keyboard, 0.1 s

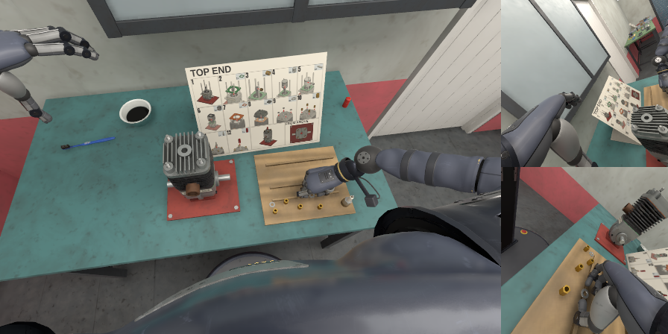R 198 727 264, -3 100 0, -99 -3 -13, 15, tips 17 26 106, 17 68 108, 7 43 74, -9 40 66, -22 39 59. L -317 308 314, 29 91 30, -63 42 -65, 96, tips 15 23 117, 21 -116 117, 4 -117 119, -12 -118 115, -28 -114 94. Base. Head -16 63. Camera 732, 0 89 45, 100 0 0

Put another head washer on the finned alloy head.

R> x5 thumb 0 5 1 index 0 -5 0
